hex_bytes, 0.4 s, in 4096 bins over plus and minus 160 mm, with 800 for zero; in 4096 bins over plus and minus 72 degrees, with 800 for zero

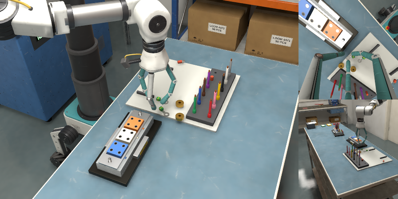R -13 683 740, -1 100 0, 26 0 97, 27, tips 0 -20 199, 17 10 199, -18 10 199. Base. Camera 754, -3 67 74, 100 5 0

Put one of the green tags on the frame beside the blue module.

78E8F89637FD7F8681D26800800800800800800800800800800800800
